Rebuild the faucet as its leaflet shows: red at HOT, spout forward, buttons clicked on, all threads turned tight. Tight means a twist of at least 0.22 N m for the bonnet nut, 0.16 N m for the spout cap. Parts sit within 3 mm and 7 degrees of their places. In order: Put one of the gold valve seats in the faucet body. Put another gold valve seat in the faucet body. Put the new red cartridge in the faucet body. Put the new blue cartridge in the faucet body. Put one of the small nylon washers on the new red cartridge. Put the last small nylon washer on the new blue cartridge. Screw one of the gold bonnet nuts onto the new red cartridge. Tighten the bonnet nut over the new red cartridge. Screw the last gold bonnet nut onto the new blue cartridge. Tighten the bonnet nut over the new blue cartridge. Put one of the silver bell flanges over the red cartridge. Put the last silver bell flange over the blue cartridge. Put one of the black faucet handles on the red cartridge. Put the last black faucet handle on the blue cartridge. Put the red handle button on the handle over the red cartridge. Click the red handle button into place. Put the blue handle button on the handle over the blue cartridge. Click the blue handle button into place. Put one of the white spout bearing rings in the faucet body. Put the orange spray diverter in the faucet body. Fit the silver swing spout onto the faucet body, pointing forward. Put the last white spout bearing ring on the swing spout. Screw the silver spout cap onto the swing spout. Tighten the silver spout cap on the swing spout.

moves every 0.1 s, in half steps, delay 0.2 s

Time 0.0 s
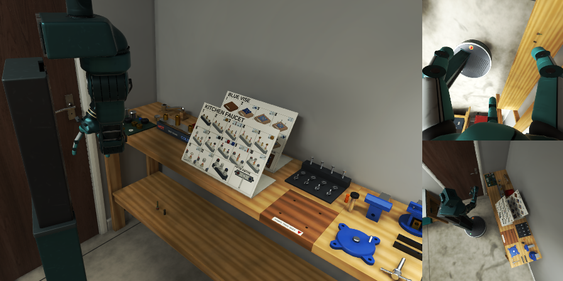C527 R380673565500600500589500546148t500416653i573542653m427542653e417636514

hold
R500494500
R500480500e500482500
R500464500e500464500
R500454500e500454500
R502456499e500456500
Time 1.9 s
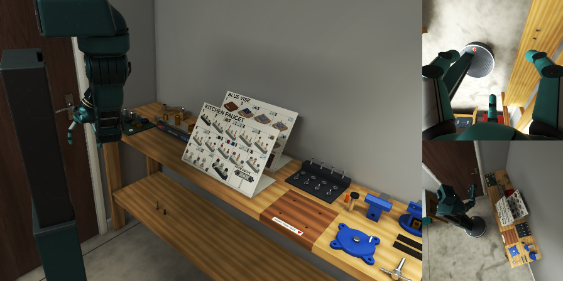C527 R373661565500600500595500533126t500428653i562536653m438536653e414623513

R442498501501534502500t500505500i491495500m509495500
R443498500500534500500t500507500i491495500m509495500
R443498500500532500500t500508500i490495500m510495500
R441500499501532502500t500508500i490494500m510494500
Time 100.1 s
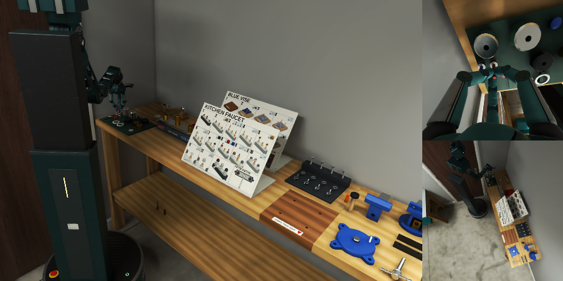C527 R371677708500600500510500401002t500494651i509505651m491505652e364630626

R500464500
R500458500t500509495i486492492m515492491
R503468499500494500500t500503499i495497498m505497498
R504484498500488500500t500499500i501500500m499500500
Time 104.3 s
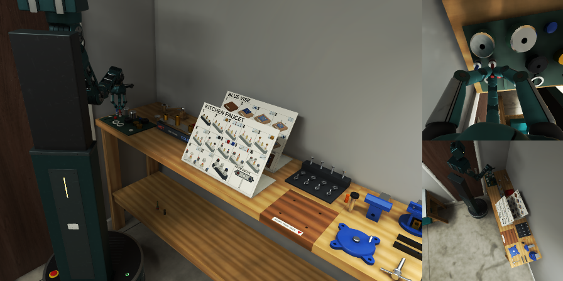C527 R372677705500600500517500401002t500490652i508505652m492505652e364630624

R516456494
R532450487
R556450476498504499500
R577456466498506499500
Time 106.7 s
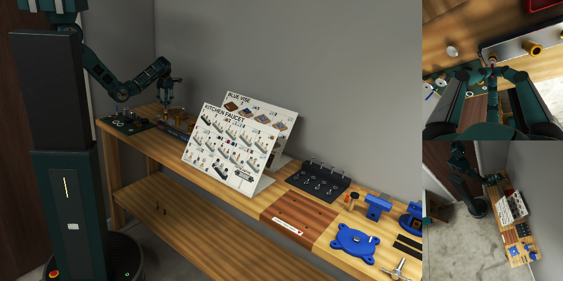C527 R447653672500600500499500400002t500490652i508505652m492504652e398622618

R498512499
R498512499
R498512499
R500514500
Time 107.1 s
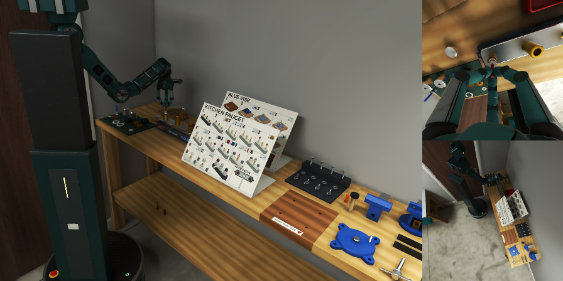C527 R447656671500600500499500400002t500490652i508505652m492504652e398623618

R500520500
R500522500
R500520500
R500516500
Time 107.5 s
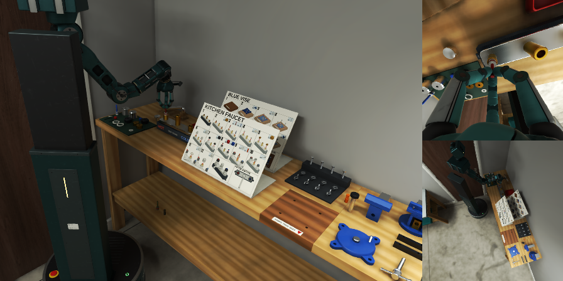C527 R447659671500600499499499400002t500490652i508505652m492504652e397624617

hold
hold
hold
Rt500507496i491494494m509494494
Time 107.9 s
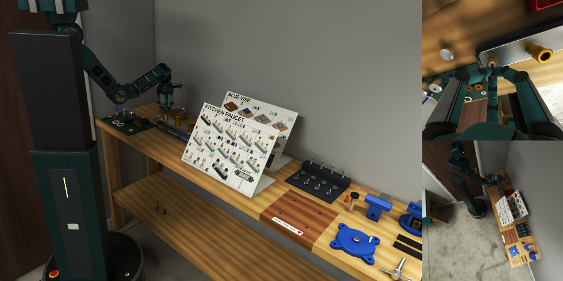C527 R447661671500600500499500400004t500489652i508505652m492505653e396624617

Rt500501500i499500500m501500500
Rt500499500i501500500m499500500
Rt500498500i501501500m499501500
Rt500498499i501501499m499501499
Rt500498499i502501499m498501499
Rt500496500i505503500m495503500
hold
Rt500498501
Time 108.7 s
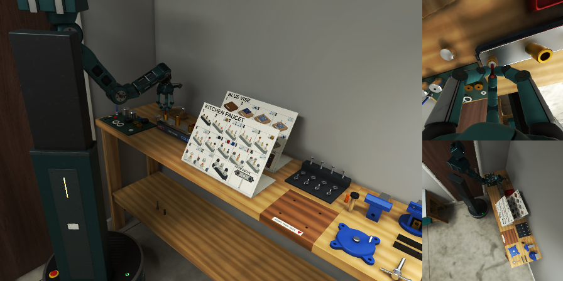C527 R447661671500600500499500400009t500486651i511506652m489506652e396624617

hold
hold
hold
R499486502
R496472502t500498500i501501500m499501500
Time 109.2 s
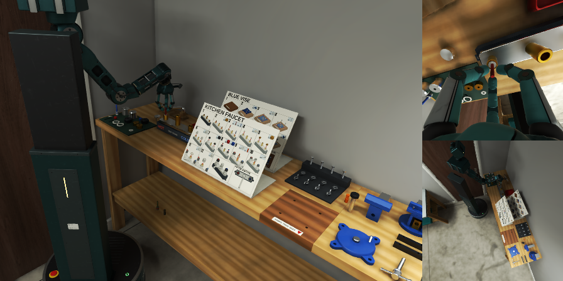C527 R447661671500600500499500400017t500484652i515509652m485509653e396624617

R483460508
R469460516500498500500
R448474526500496500500
R431492534500494500500
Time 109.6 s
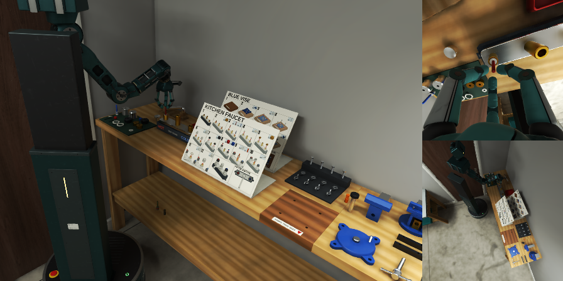C527 R445655673500600500499500400019t500482652i516509652m484509653e396624618

R416504541500492500500
R406510547500490500500
R402512549500490500500
R402514549501490503500
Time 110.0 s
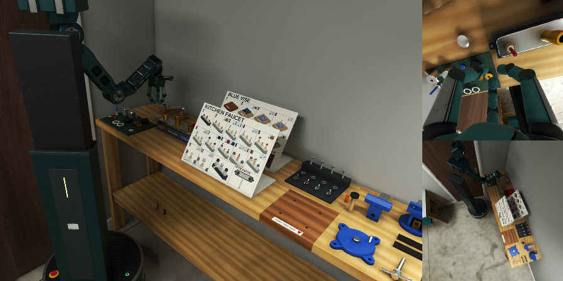C527 R430654680501600500504500400020t500482652i516509653m484509653e388626621

R405516548501490503500
R405518548500490500500
R405520548500490500500
R402520549502490501500
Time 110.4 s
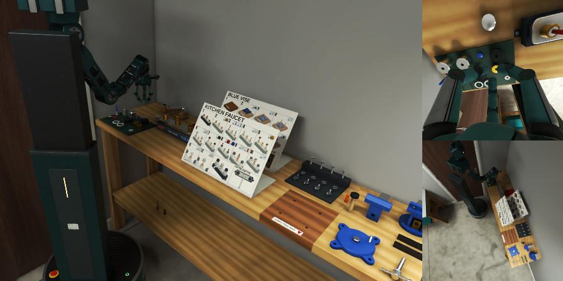C527 R409657691500600500512500401020t500482652i516509653m484509653e378628623

R403522547502490501500
R405524548500490500500
R405526548500492500500
R408526548502492501500
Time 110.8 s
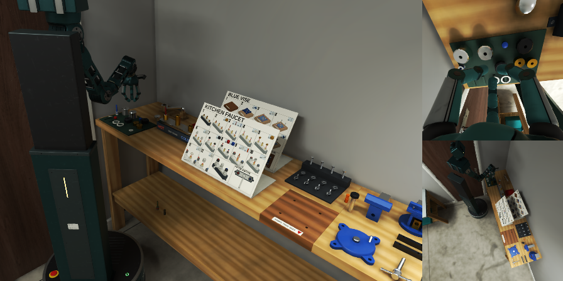C527 R388661701500600500519500402020t500482652i516509653m484509653e370628627

R418524543502492501500
R431522534502494501500
R455524521
R479524510
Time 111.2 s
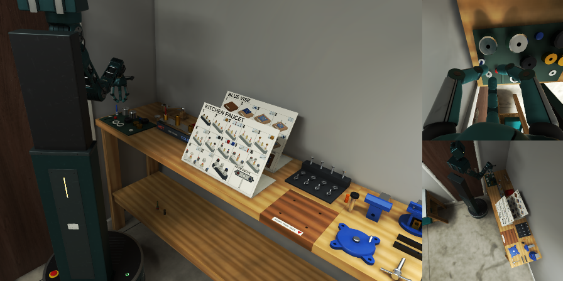C527 R370667710500600500525500403020t500482652i516509653m484509653e364627631

R493514503
hold
hold
hold
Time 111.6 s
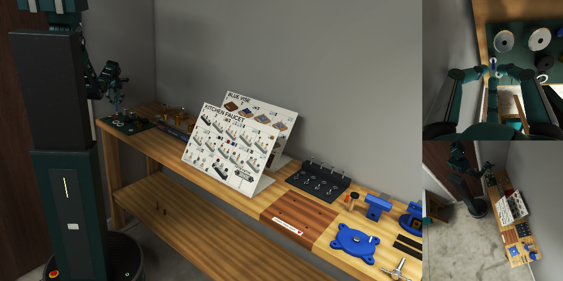C527 R365671712500600500525500403020t500482652i516509653m484509653e363627631

hold
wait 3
R502510501
R502518501
R503522499
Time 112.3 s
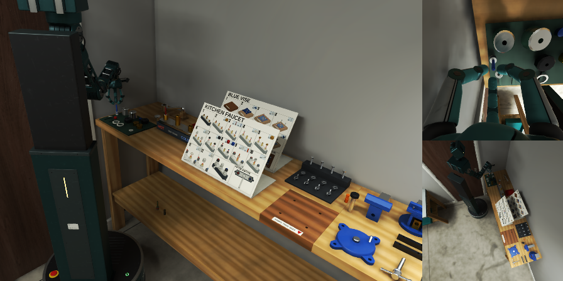C527 R366671712500600500525500403020t500482652i516509653m484509653e363627631

R502522501
R502520501
R500514500
hold
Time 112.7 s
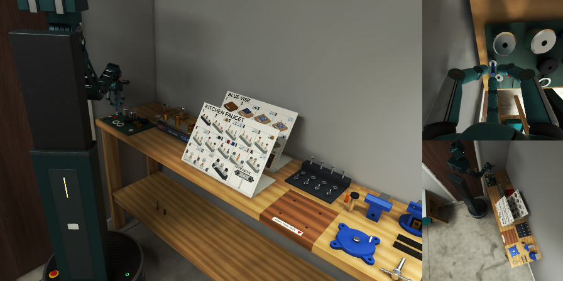C527 R366675713500600500525500403020t500482652i516509653m484509653e363627631

R500502500
R500500500t500503500i497499500m503498500
Rt500505500i496497500m505497500
Rt500505500
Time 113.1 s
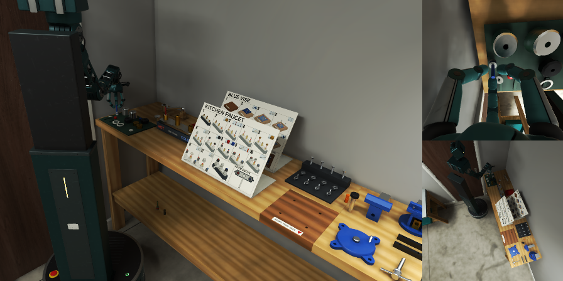C527 R366677713500600500525500403019t500482652i516509653m484509653e363627630

Rt500505500i495497500m505497500
Rt500505500i495497500m505497500
Rt500505500i495497500m505497500
Rt500503500i499499499m501499499
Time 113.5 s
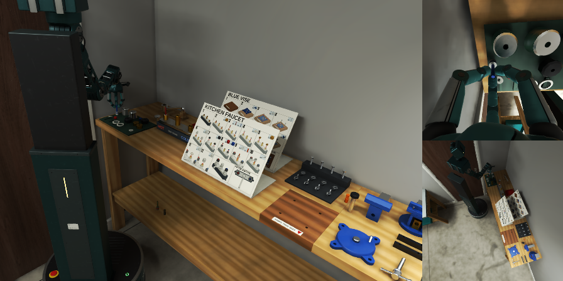C527 R366677713500600500525500403007t500489653i510506653m490506653e363627630

Rt500505497i492496495m508495495
Rt500510493i485491490m515491489
Rt500515491i480489487m520488486
Rt500514492
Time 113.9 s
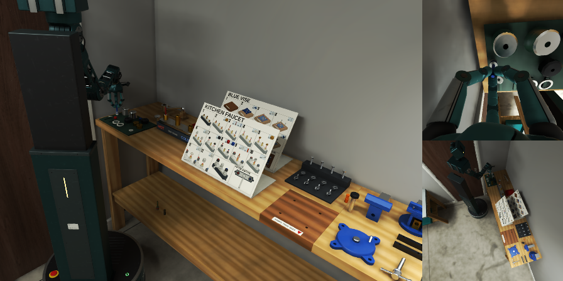C527 R366677713500600500525500403003t500490652i509505652m492505652e363627630

hold
hold
R500486500m518490488
R503470499
R510454495
